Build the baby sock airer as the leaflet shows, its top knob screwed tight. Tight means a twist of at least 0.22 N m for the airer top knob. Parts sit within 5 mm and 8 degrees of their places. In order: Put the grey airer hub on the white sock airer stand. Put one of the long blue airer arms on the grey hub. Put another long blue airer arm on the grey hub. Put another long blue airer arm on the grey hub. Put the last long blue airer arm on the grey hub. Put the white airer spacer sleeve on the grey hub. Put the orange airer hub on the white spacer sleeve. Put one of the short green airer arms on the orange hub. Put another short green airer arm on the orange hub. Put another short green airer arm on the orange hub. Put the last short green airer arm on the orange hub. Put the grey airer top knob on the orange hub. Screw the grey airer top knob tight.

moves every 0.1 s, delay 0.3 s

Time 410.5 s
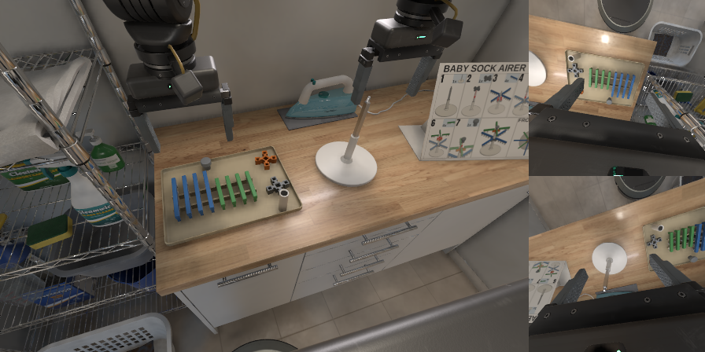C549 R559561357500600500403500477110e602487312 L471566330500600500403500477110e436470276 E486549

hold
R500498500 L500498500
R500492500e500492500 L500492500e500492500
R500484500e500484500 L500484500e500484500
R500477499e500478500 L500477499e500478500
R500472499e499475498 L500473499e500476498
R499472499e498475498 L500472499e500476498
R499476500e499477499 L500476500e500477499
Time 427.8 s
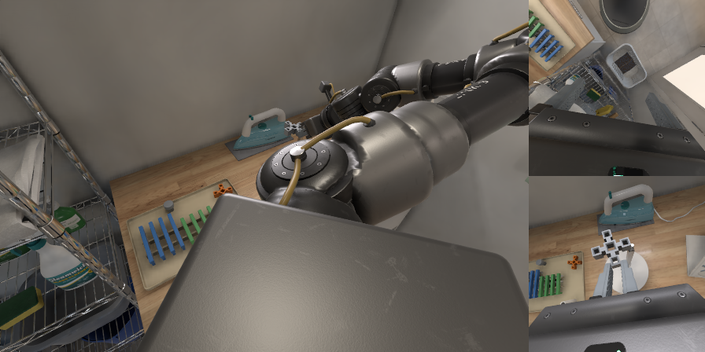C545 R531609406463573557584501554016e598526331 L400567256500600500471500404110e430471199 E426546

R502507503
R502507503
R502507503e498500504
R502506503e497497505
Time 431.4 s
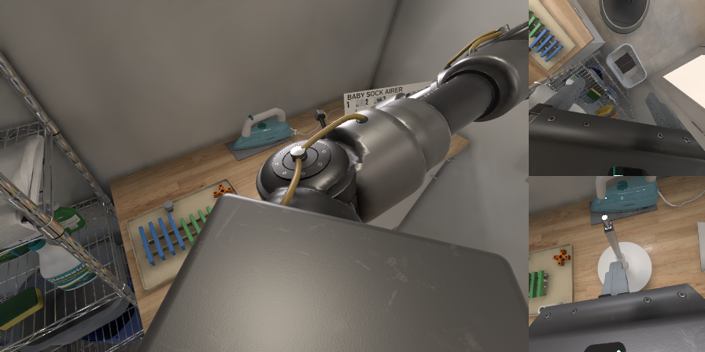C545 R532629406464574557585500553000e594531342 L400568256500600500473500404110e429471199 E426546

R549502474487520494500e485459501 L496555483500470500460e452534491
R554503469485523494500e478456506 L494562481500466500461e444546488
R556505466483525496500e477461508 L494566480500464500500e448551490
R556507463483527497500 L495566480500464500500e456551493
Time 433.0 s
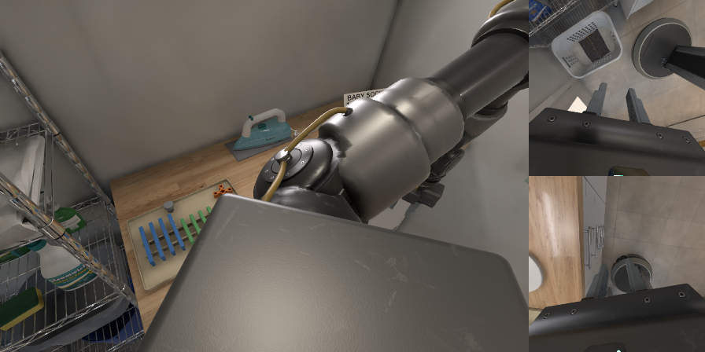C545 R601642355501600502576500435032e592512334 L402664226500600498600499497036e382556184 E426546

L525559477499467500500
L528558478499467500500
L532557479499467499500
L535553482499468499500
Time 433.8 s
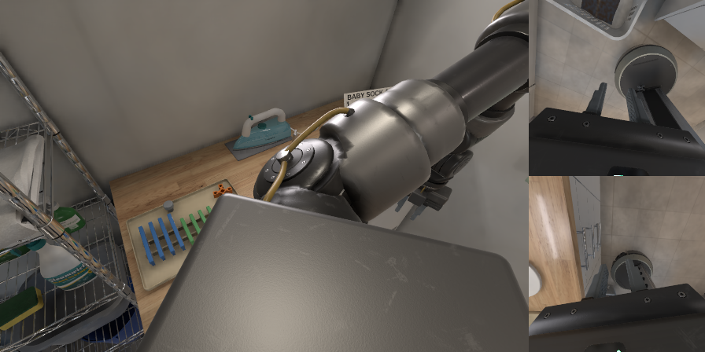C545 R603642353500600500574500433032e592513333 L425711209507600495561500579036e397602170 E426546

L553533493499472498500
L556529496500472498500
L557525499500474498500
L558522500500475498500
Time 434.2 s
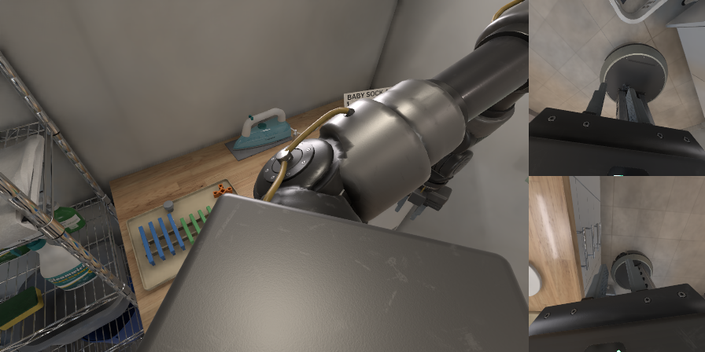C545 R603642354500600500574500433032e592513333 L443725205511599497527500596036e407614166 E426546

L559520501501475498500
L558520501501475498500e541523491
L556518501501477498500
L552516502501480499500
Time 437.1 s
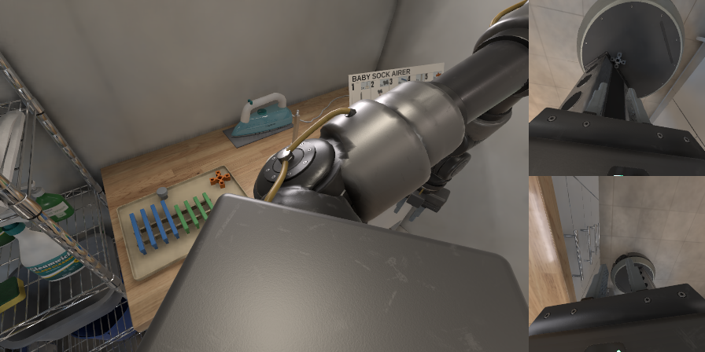C545 R603644353500600500574500433032e593514333 L504747205515598508453500588036e454641161 E426546

R500522500e500522500 L500522500e500522500
R499522500e500522500 L500522500e500522500
R499520500e500521500 L500521500e500522500
R500521500e500522500 L500522500e500522500
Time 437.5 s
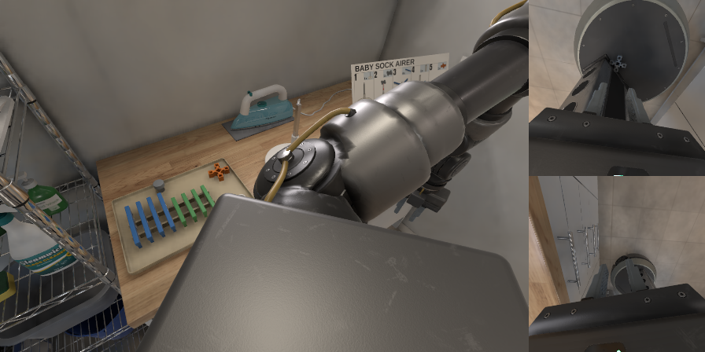C545 R603644354500600500574500433032e593513333 L504747205515598508453500588036e454640161 E426546

R500522499e500522500 L500523500e500523500
R500523500e500523500 L500523500e500523500
R500522500e500522500 L500521500e500522499
R500521500e500521500 L500521500e499522499
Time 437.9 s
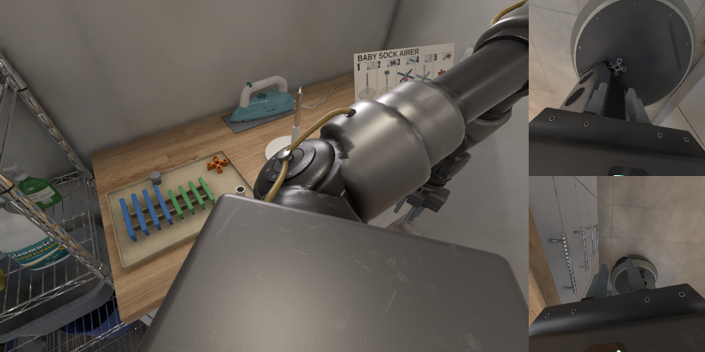C545 R603643354500600500574500433032e593513333 L504747205515599508453500588036e454640161 E426546

R500522499e500522500 L500522500e500522500
R500523500e500523500 L500523500e500522501
R500522500e500522500 L500522500e500522500
R500521500e500521500 L500521500e500522499
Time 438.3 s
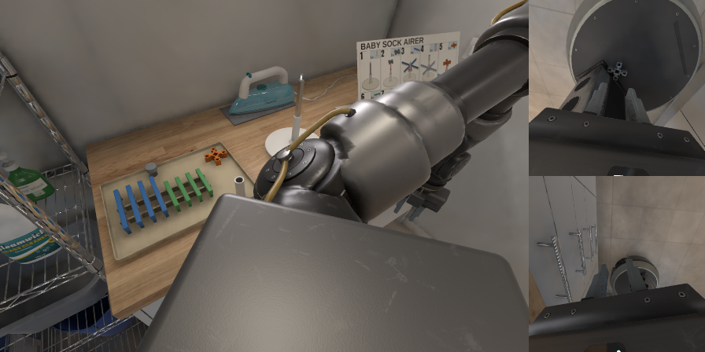C545 R603643353500600500574500433032e593514333 L504747205515598508453500588036e454641161 E426546

R500522500e500522500 L500522500e500522499
R500522500e500522500 L500522499e500522500
R500522500e500522500 L500523500e500522500
R500522500e500522500 L500522500e500522500
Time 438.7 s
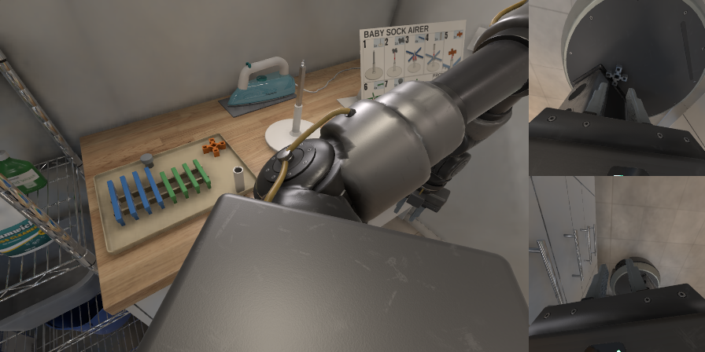C545 R603643353500600500574500433032e593514333 L504747205515598508453500588036e454641161 E426546

R500522500e500522500 L500522500e500522500
R500521500e500521500 L500521500e499521500
R500521500e500521500 L500521500e499521500
R500521500e500521500 L500521500e499521500
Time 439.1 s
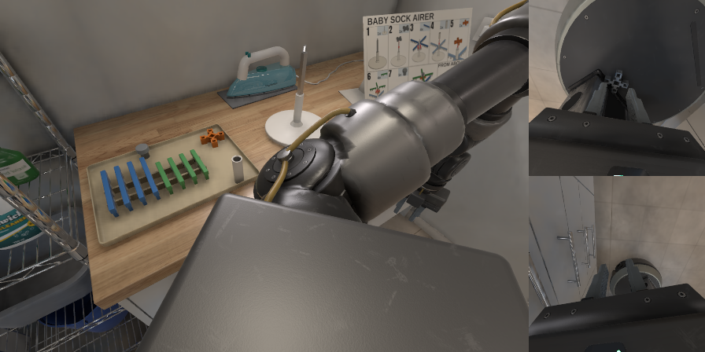C545 R603644353500600500574500433032e593514333 L504747205515598508453500588036e454641161 E426546

R500520500e499520499 L500520500e499521499
R500517500e498517499 L500517500e498521497
R500513499e498513499 L500513500e497518497
R500509499e499509499 L499509500e498512498
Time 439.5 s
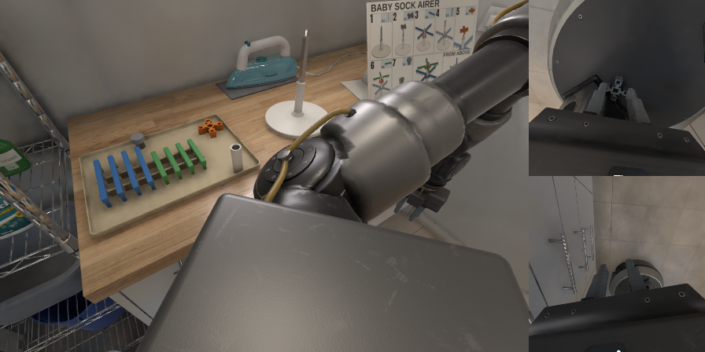C545 R603643354500600500574500433032e593514333 L504747205515598508453500588036e454641161 E426546

R500504500 L500505500e499505500
hold
hold
L500501501
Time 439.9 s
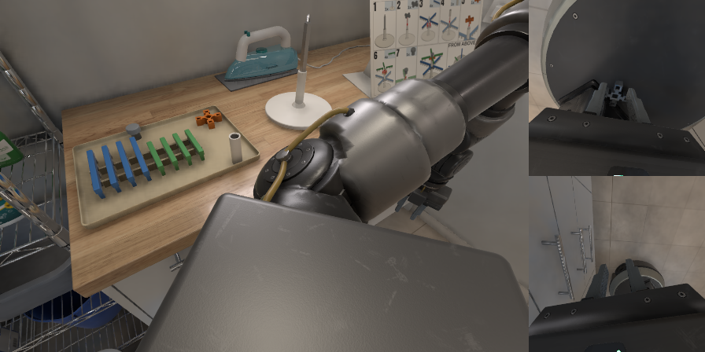C545 R603642353500600500574500433032e592513333 L504745205515598508453500588036e453641160 E426546

L502505503499500501500
L505511506499500502500
L508516508498501504500
L509519509498502505500
L506519507
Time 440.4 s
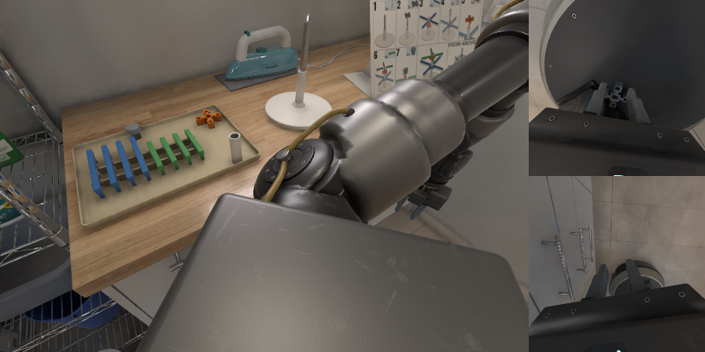C545 R603642354500600500574500433032e592513333 L504746206515599508453500588036e454641161 E426546

L503517503
L500513500499500501500
L501509500
L500505500
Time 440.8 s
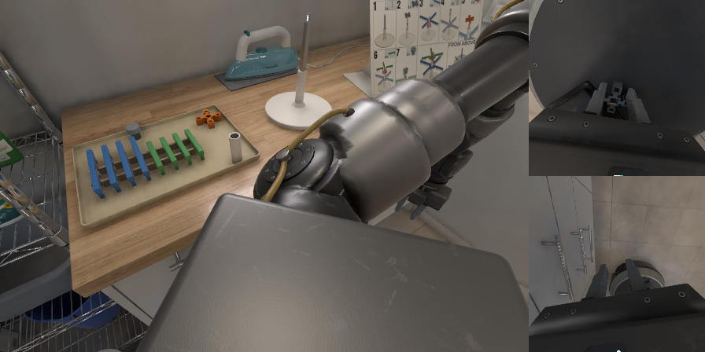C545 R603642353500600500574500433032e592513333 L507754209510599505455500589036e463643170 E426546

hold
hold
L500500500500500500464
hold
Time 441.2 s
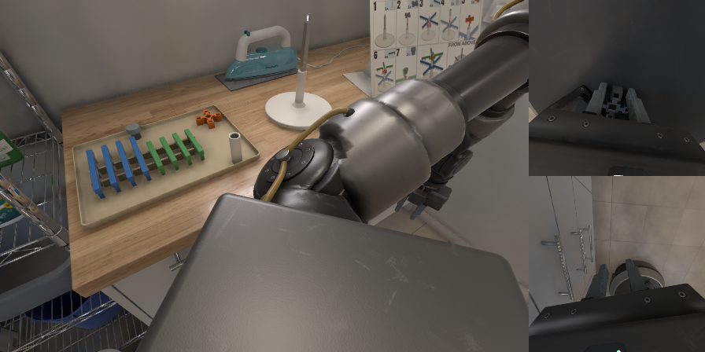C545 R603642354500600500574500433032e592513333 L507757209509599505455500589036e466644172 E426546

hold
hold
hold
hold
hold
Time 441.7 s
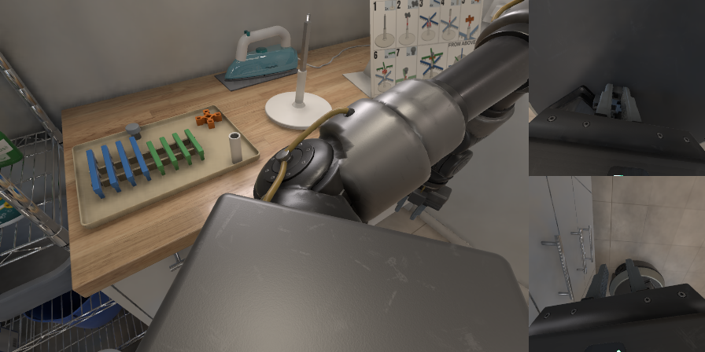C545 R603642354500600500574500433032e592513333 L507757209509599504455500589016e466644172 E426546

hold
L497496501
L495492501
L492486502
L491482503
L490481503
L490483503
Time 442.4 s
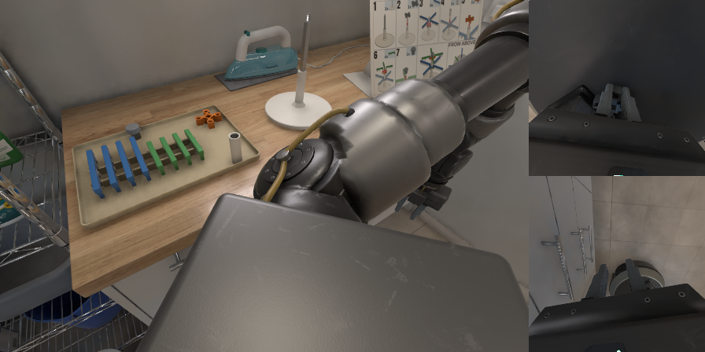C545 R603642354500600500574500433032e592513333 L506755210509599504455500589016e462643170 E426546

L492487502
L495491501
L498496500
hold
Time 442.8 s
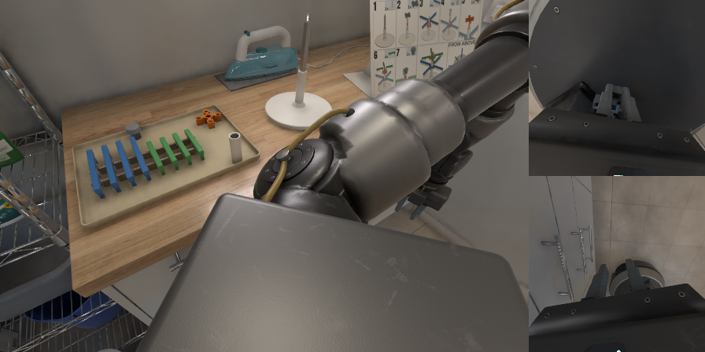C545 R603642354500600500574500433032e592513333 L502748211509599505455500589016e456642166 E426546

hold
hold
R500499500 L500499500
R500496500e500497500 L500496500e498496502
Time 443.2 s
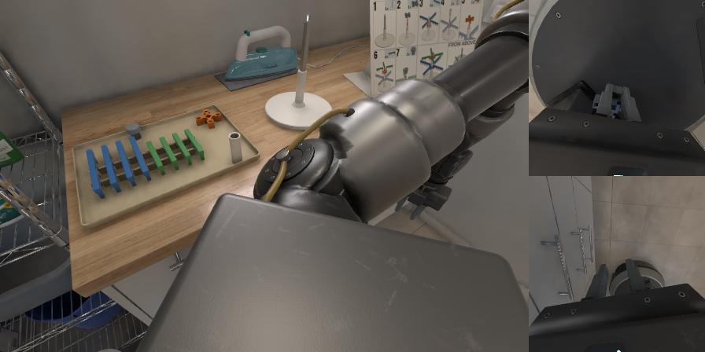C545 R603642354500600500574500433032e592513333 L501746211509599504455500589016e455642165 E426546

R500492500e500492500 L500492500e498491502
R500488499e501488500 L500488501e499487502
R500485500e501485500 L500485500e500484500
R500481500e500481500 L500480500e500481499
R500476500e499477500 L500476499e499478498
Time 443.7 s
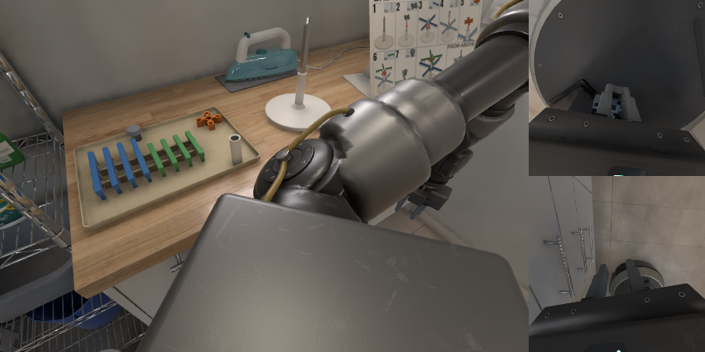C545 R603642353500600500574500433032e592513333 L501746211509599505455500589016e455642166 E426546

R500473499e498473499 L500473500e497477497
R500474500e499475499 L500475500e498478498
R499478500e500478499 L500478500e499479499
R500479500e500479500 L500479500e500478500
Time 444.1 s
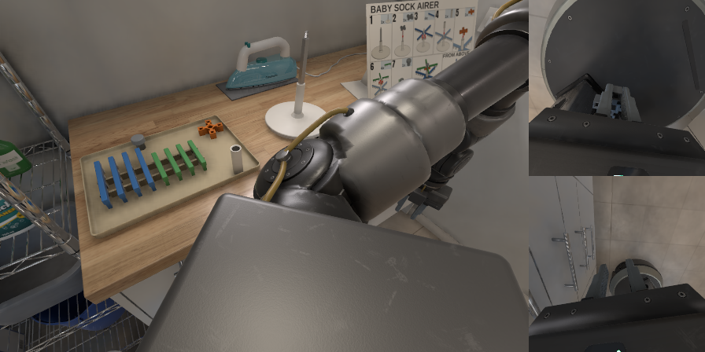C545 R603641353500600500574500433032e592512333 L501745211509599505455500589016e454641165 E426546

R500479500e500479500 L500479500e500478500
R500478500e500478500 L500478500e500478500
R500477500e500477500 L500477500e499478499
R500478500e500478500 L500479500e499478500
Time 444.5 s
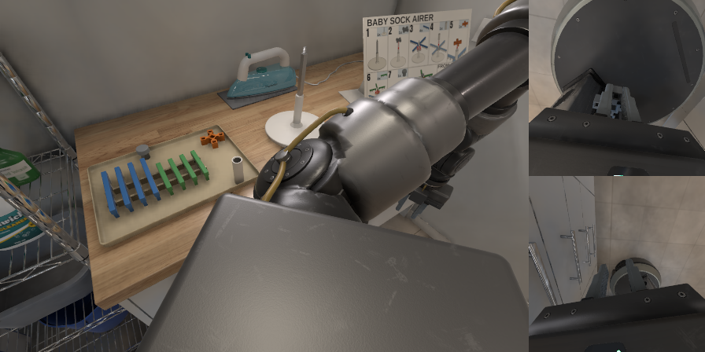C545 R603640353500600500574500433032e592511333 L501744211509599505455500589016e454641165 E426546

R500479500e500479500 L500480500e500478500
R500480500e501480500 L500480500e500478500
R500478500e500478500 L500478500e500478499
R500478500e500478500 L500478500e499478499
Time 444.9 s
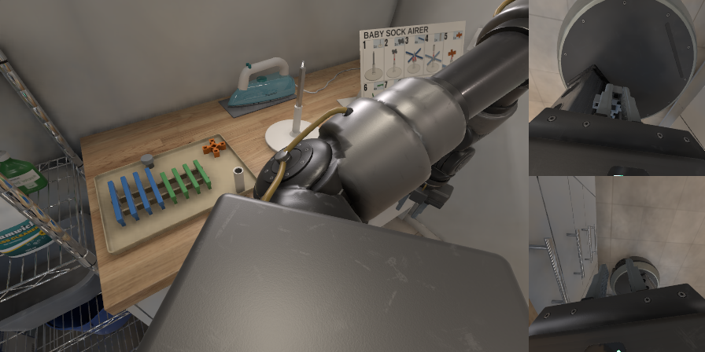C545 R603640354500600500574500433032e592511333 L501744211509599505455500589016e454641165 E426546

R500478500e500478500 L500478500e499478500
R500479500e501479500 L500479500e500478500
R500480500e501479500 L500479500e500478500
R500478500e500478500 L500478500e500478499
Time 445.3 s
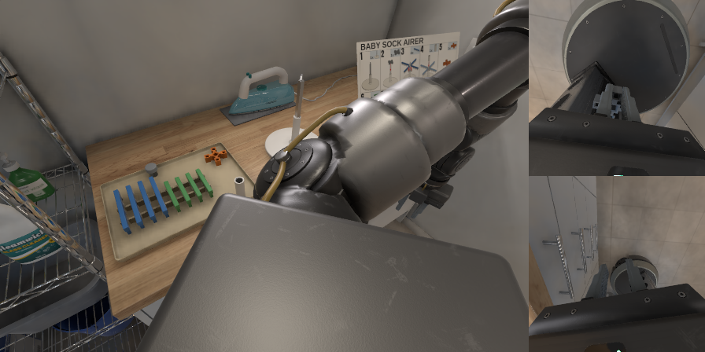C545 R603640354500600500574500433032e592512333 L501744211509599505455500589016e454642165 E426546

R500478499e500478500 L500478500e499478500
R500478500e500478500 L500479500e500478500
R500478500e500478500 L500478500e500478500
R500479500e500479500 L500479500e500478500
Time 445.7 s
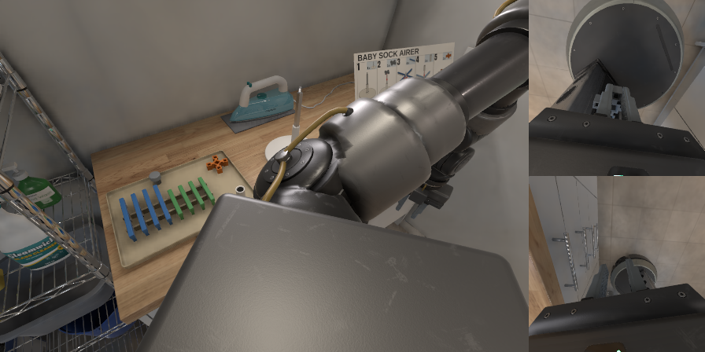C545 R603640353500600500574500433032e592511333 L501744211509599505455500589016e454641165 E426546

R500479500e500478500 L500479500e500478500
R500479500e500479500 L500479500e500478500
R500478500e500478500 L500478500e500478499
R500478500e500478500 L500478500e499478500
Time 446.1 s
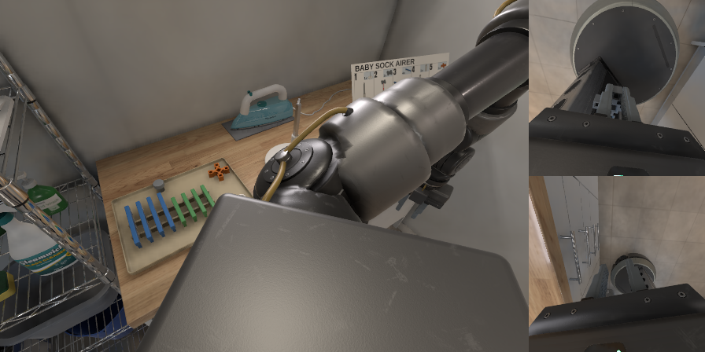C545 R603640353500600500574500433032e592511333 L501744211509599505455500589016e454641165 E426546

R500478500e500478500 L500478500e499478500
R500478500e500478500 L500478500e500478500
R500479499e500478500 L500479500e500478499
R500479499e500479500 L500479500e500478500
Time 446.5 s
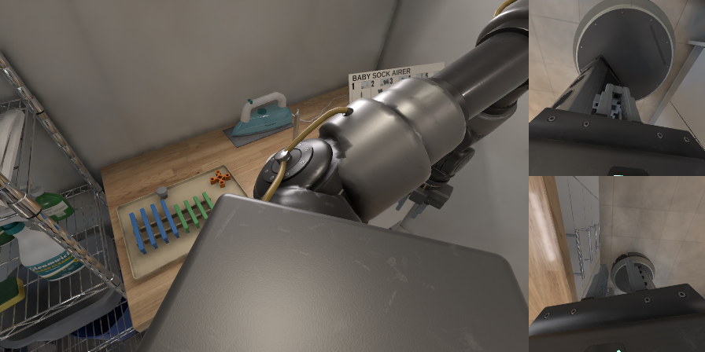C545 R603640354500600500574500433032e592511333 L501744211509599505455500589016e454641165 E426546

R499479500e500479500 L500479500e500478500
R499480500e501480500 L500480500e500478501
R500483500e502483501 L500483500e502479502
R500487500e502487501 L500487500e502482502
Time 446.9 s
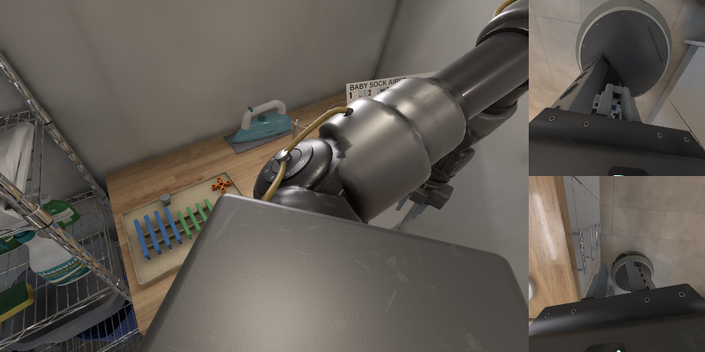C545 R603640353500600500574500433032e592511333 L501744211509599505455500589016e454641165 E426546

R500491500e501491501 L500491500e501489501
Le500495500
hold
hold
